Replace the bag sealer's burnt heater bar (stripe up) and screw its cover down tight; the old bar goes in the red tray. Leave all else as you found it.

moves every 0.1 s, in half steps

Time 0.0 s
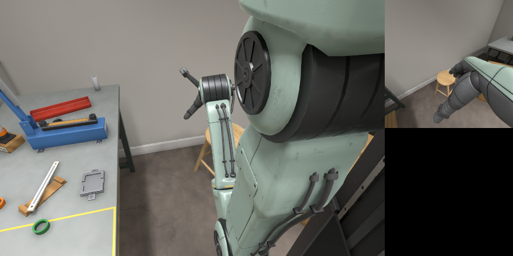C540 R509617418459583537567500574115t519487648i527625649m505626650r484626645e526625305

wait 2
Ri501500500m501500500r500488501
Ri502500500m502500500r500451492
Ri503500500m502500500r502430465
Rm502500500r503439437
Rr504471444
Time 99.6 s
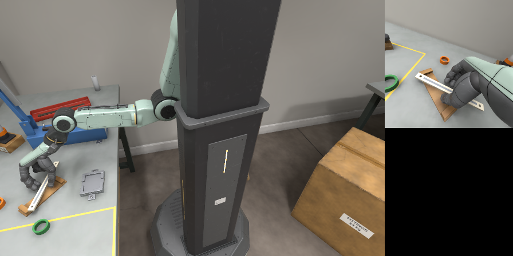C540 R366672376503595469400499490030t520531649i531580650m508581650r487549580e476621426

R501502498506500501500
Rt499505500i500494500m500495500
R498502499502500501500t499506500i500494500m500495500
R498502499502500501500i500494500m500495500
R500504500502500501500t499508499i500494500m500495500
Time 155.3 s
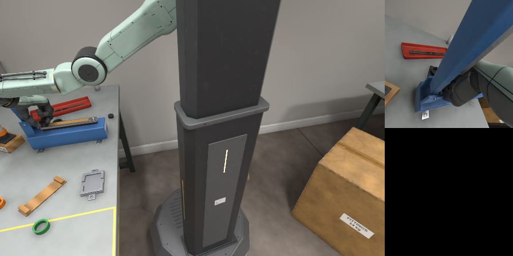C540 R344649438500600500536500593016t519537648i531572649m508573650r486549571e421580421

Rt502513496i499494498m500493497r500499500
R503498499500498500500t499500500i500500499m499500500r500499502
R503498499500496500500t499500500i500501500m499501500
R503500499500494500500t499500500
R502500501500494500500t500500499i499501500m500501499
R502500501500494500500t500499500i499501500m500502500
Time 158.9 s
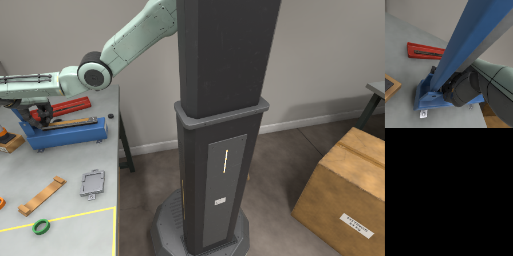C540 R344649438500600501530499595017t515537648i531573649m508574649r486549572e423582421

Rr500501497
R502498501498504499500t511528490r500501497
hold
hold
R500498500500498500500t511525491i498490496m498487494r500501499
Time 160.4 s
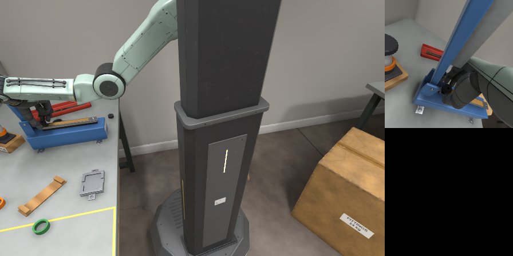C540 R344649438500600499494501600032t517530648i531581649m508582650r486549574e435596423

R500500500502434501500r500499505
R500500500502430501500
R502500501499444502500r500500502
R502500501499474502500t501500500
hold
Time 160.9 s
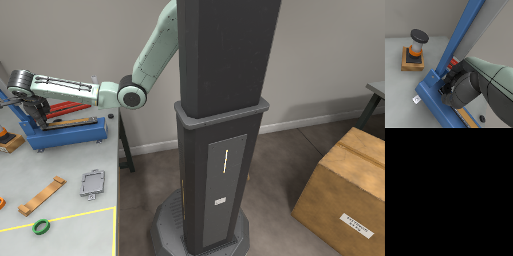C540 R344649438500600500445500584032t519530648i531581649m509582650r486549579e448607427

hold
hold
hold
hold
R502500501
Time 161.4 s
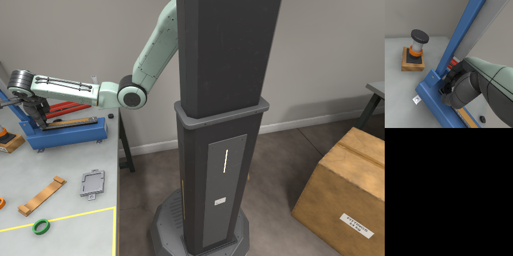C540 R344649438500600500445500584032t519530648i531581649m509582650r486549579e448607427

hold
hold
hold
R500500500500502500500t500502500i499498500m499497500
R500500500500504500500t500503500i499496500m499495500
R500500500500504500500
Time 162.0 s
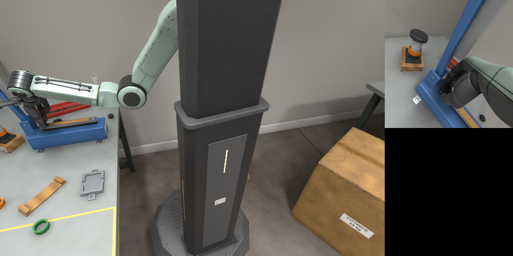C540 R344649438500600500447500585027t519532648i530578650m508578650r486549579e448607427

R500500500500504500500t500503500i500497500m500495500
R500498500500504500500i500497500m500496500
R500498500500504500500t500503500i500497500m500496500
R500500500500506500500t500498500i500496500m500495500
R500500500500508500500t500499500i500501500m501500500
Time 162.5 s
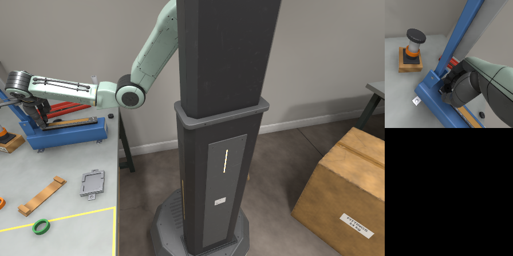C540 R344649438500600500451500587022t519533648i530575650m508574650r486549579e447607426

R501500498500526500500t501510498i500497499m500496498r500500499
R501500498500546500500t502522494i499492497m499491495r500500496
R501500498500558500500t503530490i498487495m499486493
R498498499500564500500t504527491i498487496r500500496
R499498502501564498500t506526491i498486495m500486494r500500497
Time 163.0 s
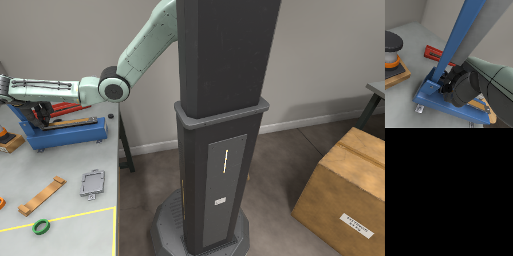C540 R344649438499600500492500600016t515538647i531573649m508573649r486549575e436597423

R502496501499556497500t508519495i498491498m499489496r500500497
R502496501498548499500t511520494r500501497
R502498501500544500500t513525492i497490497m499486494r500501497
R504498500500532500500t514526491i497489496m499485493r500501497
Rt514527491r500501497
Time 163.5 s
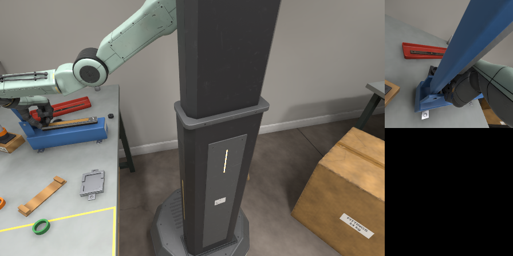C540 R344649438499600500535500594015t512538647i531571649m508573649r486550570e422581421

Rt515526491r500501497
Rr500501498
Rt514524492i497490496m500487494r500501499
Rt506511498i499495499m500494498
R504498500500498500500t499500500i500499500m500501500r500499501
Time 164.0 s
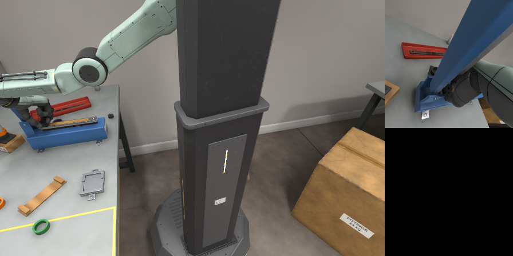C540 R344649438499600500535500594016t513537647i532572649m507573649r486551568e422580421

Rt500499500i500501500r500499501
R503498499498496499500m500501500
Rt501500500i499501500m500501500
R502500501500496500500t500499500i499501500m500502500
R502490501500496500500t501495500i499506500m500506500r500500502
